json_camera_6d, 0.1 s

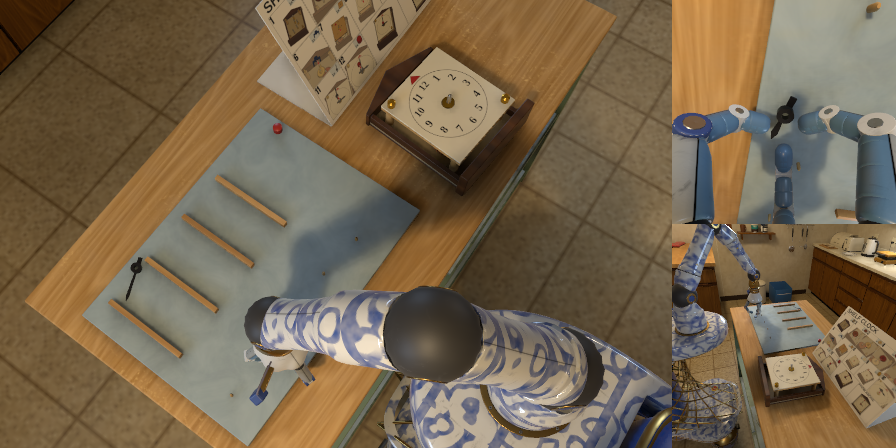R -82 226 1170, 3 35 94, -62 -73 29, 30, tips 0 -23 133, 20 11 132, -20 11 132. Base. Camera 1213, -3 -36 -93
{"arm": {"position": [-0.082, 0.226, 1.170], "rotation": [-0.783, 0.590, -0.196, -0.621, -0.727, 0.293], "gripper": 0.030, "thumb": [0.000, -0.023, 0.133], "index": [0.020, 0.011, 0.132], "middle": [-0.020, 0.011, 0.132]}, "base": [0.000, 0.000, 0.000]}

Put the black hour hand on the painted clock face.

{"arm": {"position": [-0.083, 0.228, 1.176], "rotation": [-0.783, 0.590, -0.197, -0.621, -0.727, 0.293], "gripper": 0.030, "thumb": [0.000, -0.023, 0.132], "index": [0.020, 0.011, 0.132], "middle": [-0.020, 0.011, 0.132]}, "base": [0.000, 0.000, 0.000]}
